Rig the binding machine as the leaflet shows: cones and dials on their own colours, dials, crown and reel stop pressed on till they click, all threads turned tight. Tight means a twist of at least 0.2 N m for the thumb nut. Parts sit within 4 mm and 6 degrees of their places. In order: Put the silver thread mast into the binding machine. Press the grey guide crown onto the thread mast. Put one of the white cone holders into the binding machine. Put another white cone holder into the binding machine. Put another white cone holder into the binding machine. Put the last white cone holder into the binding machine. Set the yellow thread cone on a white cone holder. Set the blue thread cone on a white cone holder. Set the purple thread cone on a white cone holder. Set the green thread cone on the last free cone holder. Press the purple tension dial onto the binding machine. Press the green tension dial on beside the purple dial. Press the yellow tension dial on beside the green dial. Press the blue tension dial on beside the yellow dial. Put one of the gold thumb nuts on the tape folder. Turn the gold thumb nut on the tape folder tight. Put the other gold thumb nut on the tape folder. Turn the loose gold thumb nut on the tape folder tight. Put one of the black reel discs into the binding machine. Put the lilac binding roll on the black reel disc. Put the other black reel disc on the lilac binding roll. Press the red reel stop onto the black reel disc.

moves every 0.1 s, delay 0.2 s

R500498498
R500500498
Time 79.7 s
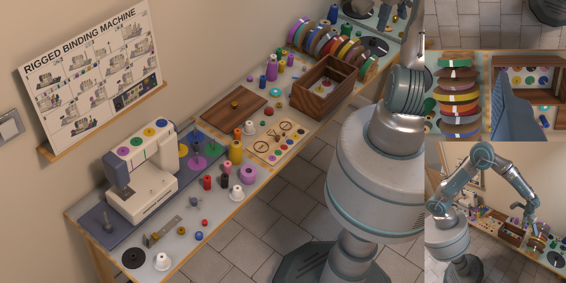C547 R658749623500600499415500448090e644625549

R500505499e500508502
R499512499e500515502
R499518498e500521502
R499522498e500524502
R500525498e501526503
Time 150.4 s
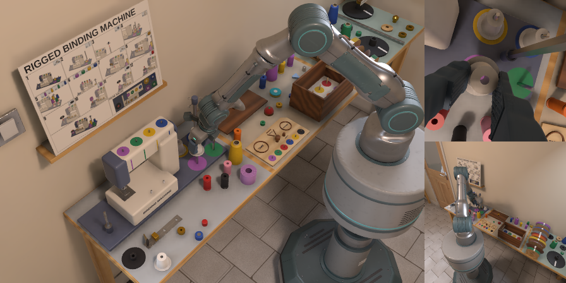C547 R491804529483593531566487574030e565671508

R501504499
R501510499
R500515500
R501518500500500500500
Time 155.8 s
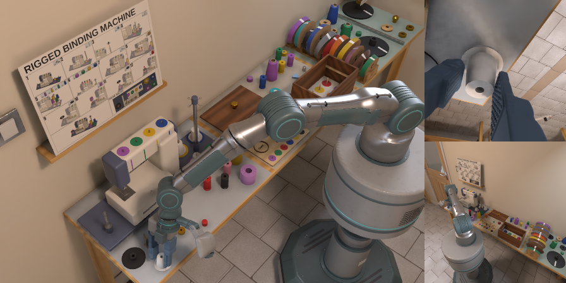C547 R466827425492593465585487448037e548716475

R501499500500500500488
hold
hold
R502498500
hold
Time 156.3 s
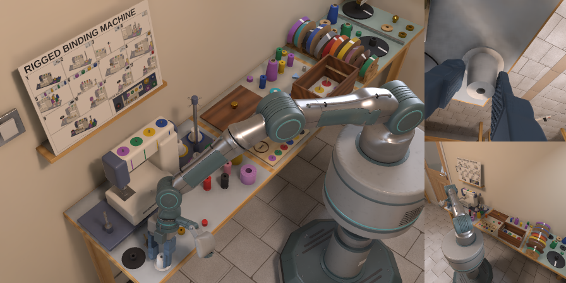C547 R466827425493593465585487448031e548716475

hold
R501498500500500501492
hold
hold
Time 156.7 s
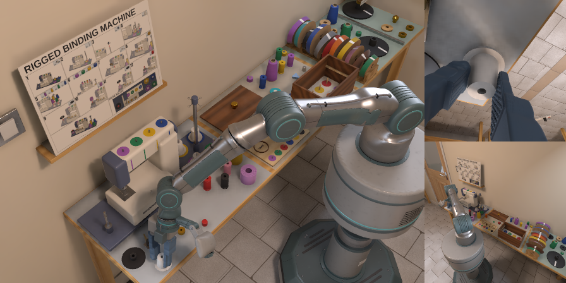C547 R466827425492593465585488448030e548716475

hold
R502491500
R504483504
R509474518500501500500
R516471534500503500500
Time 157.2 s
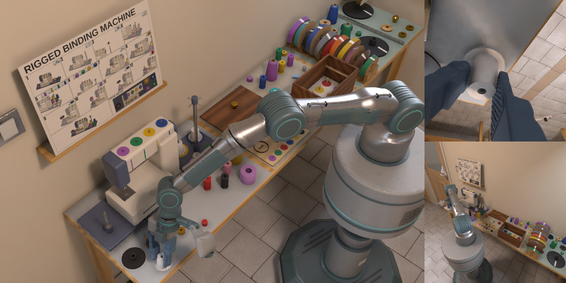C547 R466827425492593465585488448030e548715475

R522474548500504500500
R526480557500504499500
R528485562501504499500
R528487563501505499500
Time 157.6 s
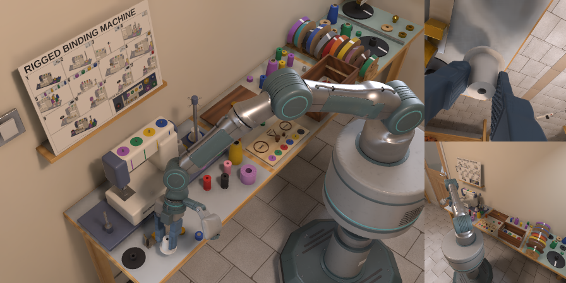C547 R471816437490593465583489445030e552698482

R528488562501505500500
R528488562501505500500
R528488563501504500500
R528489563501504501500
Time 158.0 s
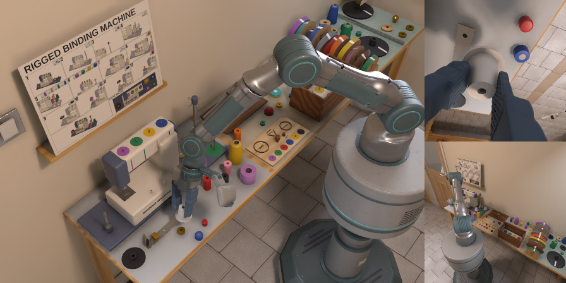C547 R483811463487593466579488440030e557683495

R527489564501504501500
R528489563501505502500
R527489564501505503500
R525489564502504503500
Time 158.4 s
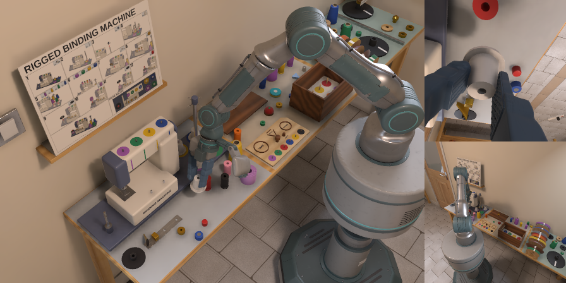C547 R495806492483593467575490434030e567670513

R521490565502502502500
R516493565
R510498562500498498500
R503501555500497495500
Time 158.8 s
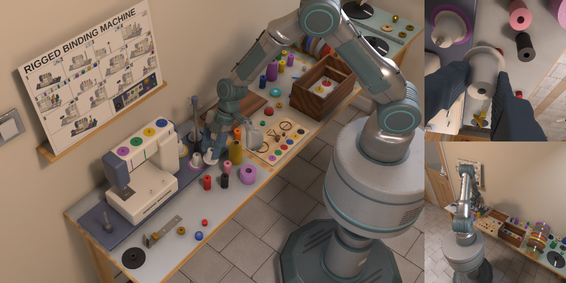C547 R504802515478592469572494431030e573665523

R499504540500497494500
R498505524500498495500
R499503510
hold
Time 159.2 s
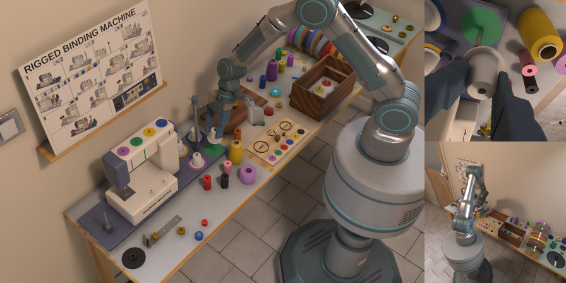C547 R506803537484593467574489434030e573669535

hold
hold
R501504500
R500510500
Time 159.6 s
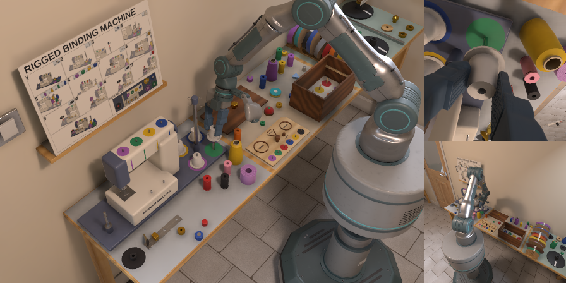C547 R505804539486593467574488434030e572670537

R500516500
R500519500500500500500
R501525500
R502530500
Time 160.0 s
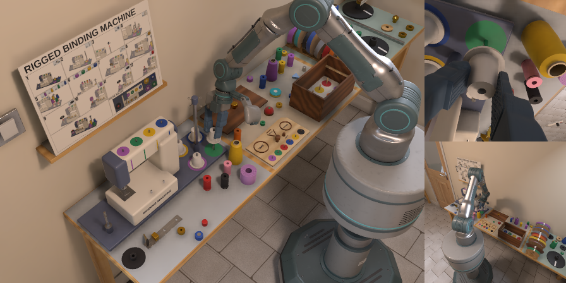C547 R505808539486593467574488434030e570673538

R502528500
R501520500
R501509500
hold
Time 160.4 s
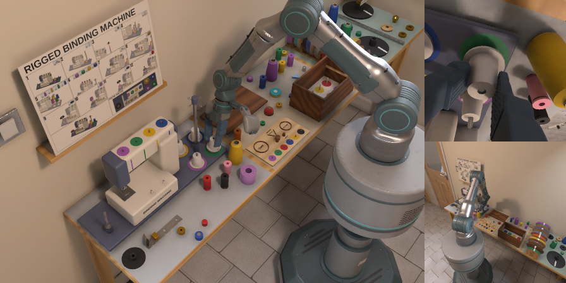C547 R505819539486593467574487434030e564680540

hold
hold
R501499500500500500511
hold
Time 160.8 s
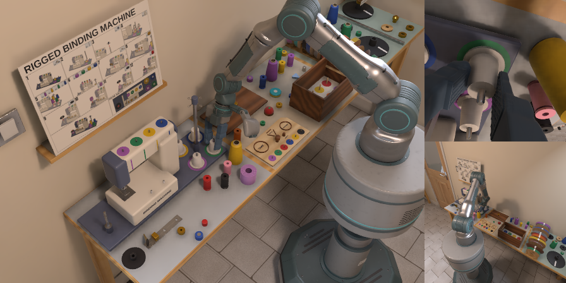C547 R505822539486593467574488434030e563682540

hold
R501498499
hold
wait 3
R502498500
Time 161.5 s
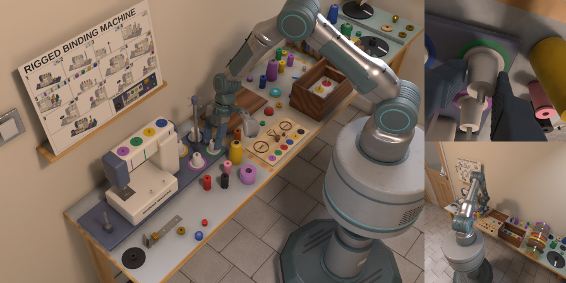C547 R505822539486593467574488434042e563682540

R504492501
R506485502499498501500
R509478504496494502500
R514474507493490503509
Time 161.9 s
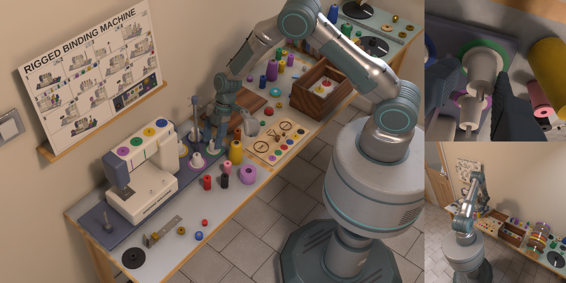C547 R506820540486593467574488434042e564681540

R519473508488482505500
R525476507484474507500
R527482506481469507500
R528487504480468507500
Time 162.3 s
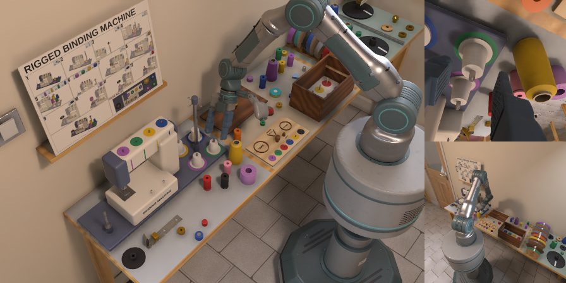C547 R512810542489588453586485452051e569677545

R528490502480469506500
R526492502482473505500
R520494502487480503500
R513496501492487502500
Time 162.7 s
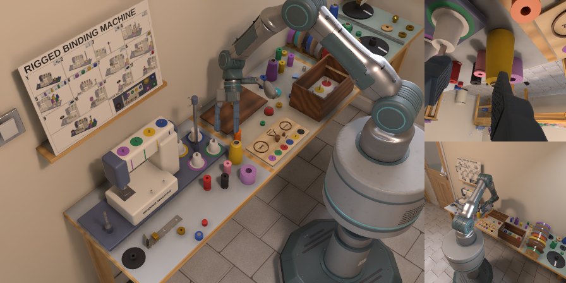C547 R522805544507571430599488498050e569684555

R507497500
R504499499499498500500
hold
R500499500
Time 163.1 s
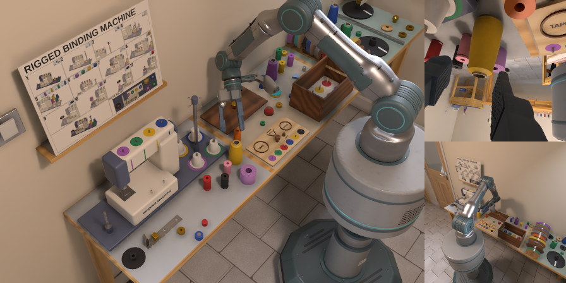C547 R527804545517564425599491514051e567690558

hold
R501499499
R502502496
R503505492
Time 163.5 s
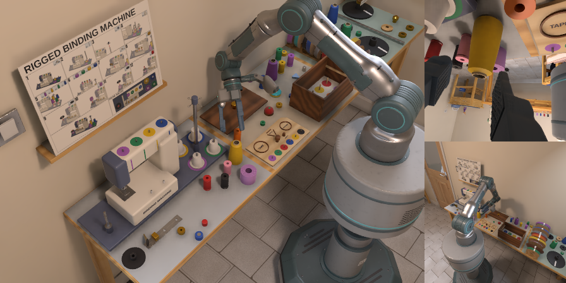C547 R527804545517564425598491515051e567691558

R505511486
R506514481
R506516479
R505515480
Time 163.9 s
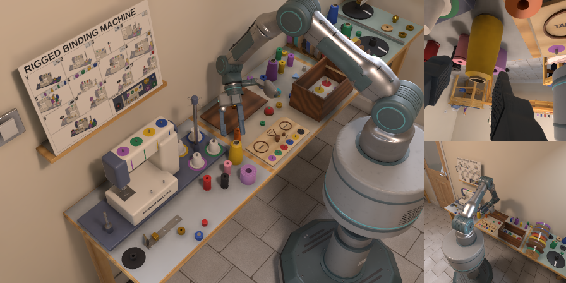C547 R528809539517564425599491515051e565691557

R505512485
R504508489
R501503494
R499500497
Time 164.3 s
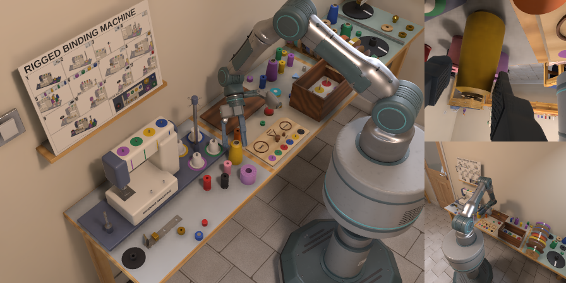C547 R529814533517563425598491515051e563693555

R499499500
hold
hold
R501498500500500501484
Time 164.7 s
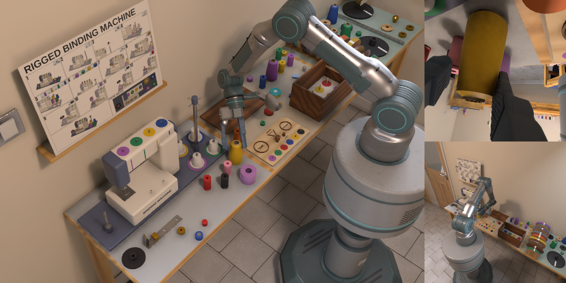C547 R529815532517564425598491515051e563694554

hold
R501499500500500500500
hold
hold
hold
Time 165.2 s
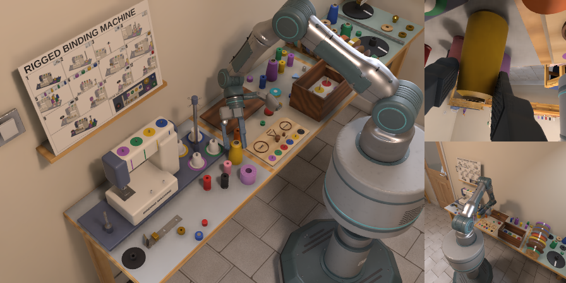C547 R529815532517564425599491515042e563693554

hold
R501499500500500500490
hold
hold
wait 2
